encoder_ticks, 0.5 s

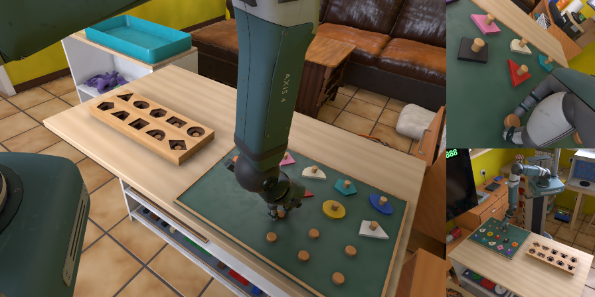R joints 70 61 116 -34 0, 237 -448 24, 0 0 -100, 34 -94 0, 9, tips 15 30 125, 15 65 126, 6 44 74. Torso joints 729. Base. Camera -133 -208 559, 74 -18 -64, -20 -98 5
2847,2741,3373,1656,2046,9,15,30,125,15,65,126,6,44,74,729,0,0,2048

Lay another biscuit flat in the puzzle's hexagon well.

2845,2723,3386,1663,2047,0,15,33,125,15,62,125,6,44,72,729,0,0,2048
